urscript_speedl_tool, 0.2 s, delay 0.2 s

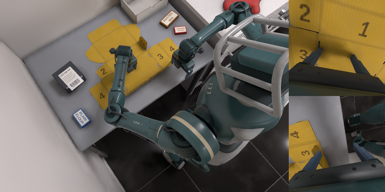R 193 1060 532, -1 100 0, 60 0 -80, 100. L -88 1107 536, -1 100 1, 80 0 61, 92. Base. Camera 1121, 1 94 34, 100 -1 0

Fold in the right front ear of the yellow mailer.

speedl(in_tool([-0.171, -0.043, 0.012, -0.01, -0.47, 0.02]), a=5) # right
rq_move(23) # right
speedl(in_tool([0.000, 0.000, 0.000, 0.00, 0.00, 0.00]), a=5) # left
rq_move(42) # left
set_base([0.000, 0.000, 0.00])
